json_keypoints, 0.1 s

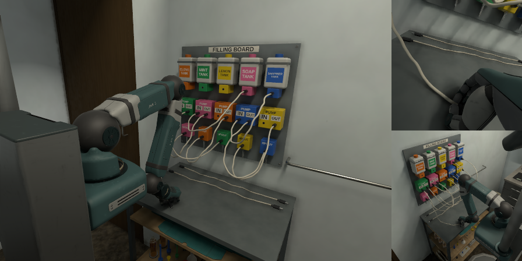R 408 50 -4, 17 36 -92, 91 -42 0, 0, tips 18 33 106, 19 51 108, 6 44 74. Base. Camera -251 -489 591, 82 50 -28, 53 -85 3
{"arm": {"points": [387.4, 6.8, 105.8, 398.5, 54.4, -4.2, 416.7, 46.0, -4.2], "thumb": [18.3, 32.5, 106.0], "index": [19.4, 51.3, 107.7], "middle": [6.5, 44.0, 73.8]}, "base": [0.0, 0.0, 0.000]}

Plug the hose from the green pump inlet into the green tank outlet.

{"arm": {"points": [387.3, 7.1, 104.4, 398.6, 55.0, -5.5, 416.7, 46.6, -5.5], "thumb": [18.3, 39.6, 103.5], "index": [20.5, 45.2, 104.2], "middle": [6.5, 44.0, 71.6]}, "base": [0.1, 0.0, 0.000]}
